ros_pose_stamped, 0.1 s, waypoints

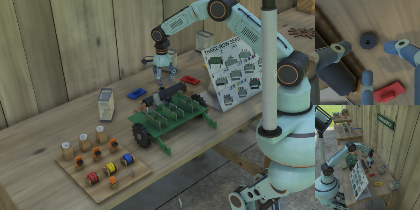R 563 185 54, 0 1 -100, 53 -85 -1, 52, tips 0 -34 147, 30 17 147, -29 17 147. Base. Camera -803 1301 1054, 66 -52 -55, -64 -77 -4
pose: {position: {x: 0.5632, y: 0.1849, z: 0.0535}, orientation: {x: -0.961, y: -0.278, z: -0.001, w: 0.003}}
gripper: {position: 0.0520}
thumb: {thumb_x: 0.0000, thumb_y: -0.0340, thumb_z: 0.1468}
index: {index_x: 0.0297, index_y: 0.0170, index_z: 0.1465}
middle: {middle_x: -0.0291, middle_y: 0.0174, middle_z: 0.1467}
base: {forward: 0.0000, left: 0.0000, turn_left: 0.000}

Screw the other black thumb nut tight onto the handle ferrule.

pose: {position: {x: 0.5624, y: 0.1882, z: 0.0041}, orientation: {x: -0.961, y: -0.278, z: -0.002, w: 0.002}}
gripper: {position: 0.0530}
thumb: {thumb_x: 0.0000, thumb_y: -0.0335, thumb_z: 0.1468}
index: {index_x: 0.0302, index_y: 0.0165, index_z: 0.1463}
middle: {middle_x: -0.0285, middle_y: 0.0180, middle_z: 0.1463}
base: {forward: 0.0002, left: 0.0000, turn_left: -0.001}
